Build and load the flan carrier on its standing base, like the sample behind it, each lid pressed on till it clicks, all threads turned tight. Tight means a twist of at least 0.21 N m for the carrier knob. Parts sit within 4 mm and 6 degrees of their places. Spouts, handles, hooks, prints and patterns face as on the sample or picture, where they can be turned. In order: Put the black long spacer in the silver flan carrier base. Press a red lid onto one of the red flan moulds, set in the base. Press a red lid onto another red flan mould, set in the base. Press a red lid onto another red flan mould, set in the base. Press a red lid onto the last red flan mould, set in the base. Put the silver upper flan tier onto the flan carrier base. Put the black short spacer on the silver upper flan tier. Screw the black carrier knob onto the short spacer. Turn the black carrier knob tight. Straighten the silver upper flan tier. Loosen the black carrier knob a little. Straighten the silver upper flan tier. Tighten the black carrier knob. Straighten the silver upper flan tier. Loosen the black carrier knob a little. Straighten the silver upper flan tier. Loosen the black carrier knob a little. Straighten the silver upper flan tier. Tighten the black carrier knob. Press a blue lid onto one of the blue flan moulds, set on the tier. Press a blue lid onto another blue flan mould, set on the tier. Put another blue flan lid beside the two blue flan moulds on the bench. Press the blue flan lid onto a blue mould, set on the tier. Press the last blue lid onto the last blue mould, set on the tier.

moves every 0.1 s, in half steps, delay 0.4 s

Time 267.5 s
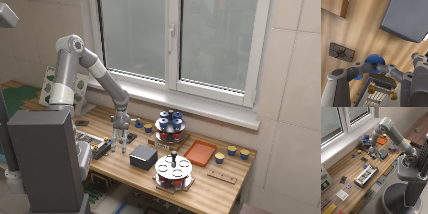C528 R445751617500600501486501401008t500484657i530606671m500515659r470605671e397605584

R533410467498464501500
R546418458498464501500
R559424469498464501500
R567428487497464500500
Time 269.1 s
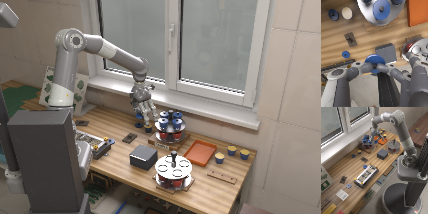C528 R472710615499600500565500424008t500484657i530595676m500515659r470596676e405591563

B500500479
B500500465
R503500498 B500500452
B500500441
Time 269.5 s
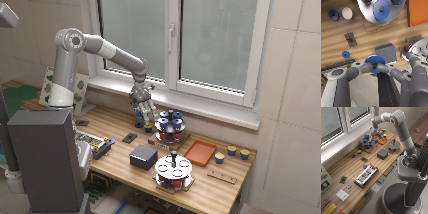C528 R472710615500600500565500424008t500484657i530595676m500515659r470596676e404591563

R502500499500502500500 B500500433
B500500429
B500500428
B500500430
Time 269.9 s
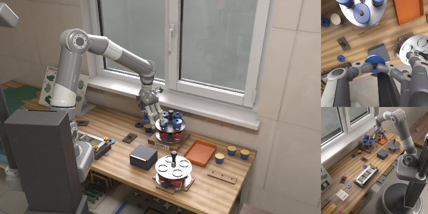C528 R485710604500600500555500417008t500484657i530595676m500515659r470596676e410591561

B500500435
B500500443
B500500454
B500500466
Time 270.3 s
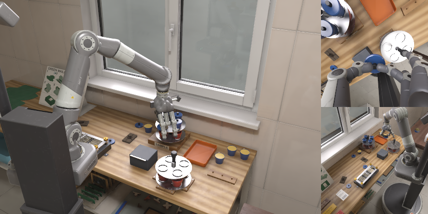C528 R504710582500600500535500406008t500484657i530595676m500515659r470596676e421591556

B500500480
B502500493
R498498504 B511500500
B526500501
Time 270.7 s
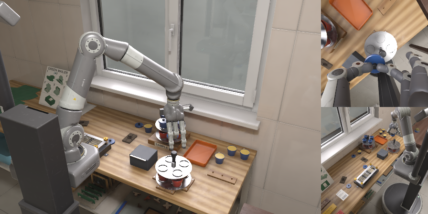C528 R515710563500600500520500402008t500484657i530595676m500515659r470596676e430591550

B540500500
R503504505498498501500 B551500500
B556500500
B557500500
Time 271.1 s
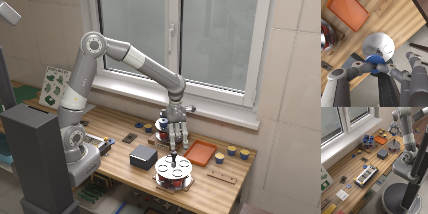C528 R517709562500600500517500402008t500484657i530595676m500515659r470596676e432591550

B554500499
B547500499
B535500499
B521500500
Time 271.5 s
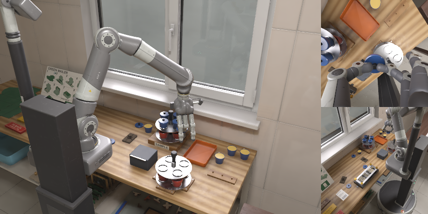C528 R529710582500600500518500402008t500484657i530595676m500515659r470596676e442591568

hold
hold
hold
hold
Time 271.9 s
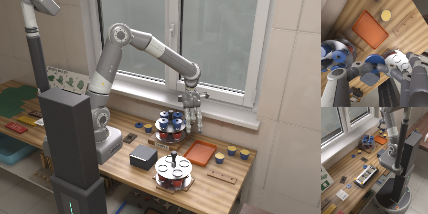C528 R538710599499600499518500402008t500484657i530595676m500515659r470596676e453591586

hold
hold
R506506498500496500500
R518514497500490500500
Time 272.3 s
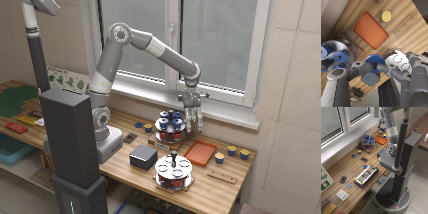C528 R538710599500600500518500402008t500484657i530595676m500515659r470596676e454591588

R532526497500480500500
R544536494500472500500
R553542492500468500500
R556546493502466499500
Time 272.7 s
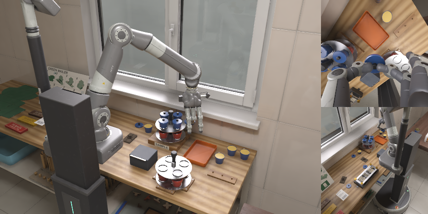C528 R539711599500600500520500402008t500484657i530595676m500515659r470596676e454592588

R554546494502466499500
R553544492502466499500
R553544492500466497500
R555544491500466497500
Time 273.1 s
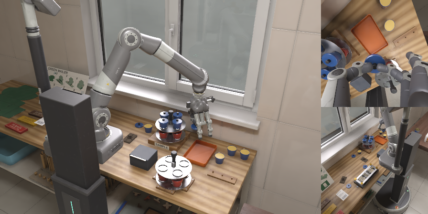C528 R549719597499600499541500409008t500484657i530595676m500515659r470596676e464597591

R556544493502466499500
R556546493502466499500
R556546493500466497500
R553544492500468497500
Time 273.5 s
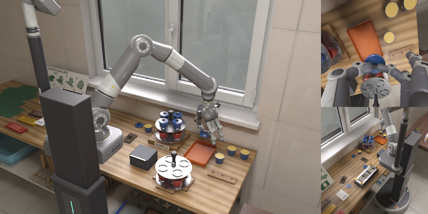C528 R561729596499600500563500423008t500484657i530595676m500515659r470596676e477606592

R549540493500470497500
R544536494502472499500
R532524497502480499500
R518514497499490498500
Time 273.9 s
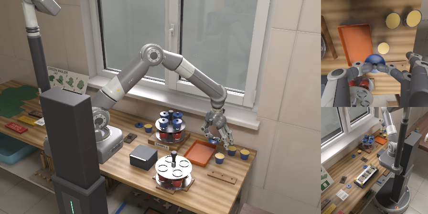C528 R573739594499600500581500442008t500484657i530595676m500515659r470596676e489616590

R507504500499496498500
hold
hold
hold
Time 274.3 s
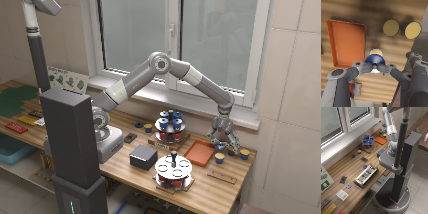C528 R582746593499600500590501457008t500484657i530595676m500515659r470596676e498625587

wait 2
R499518498
R499538498
R499554498
R499558498
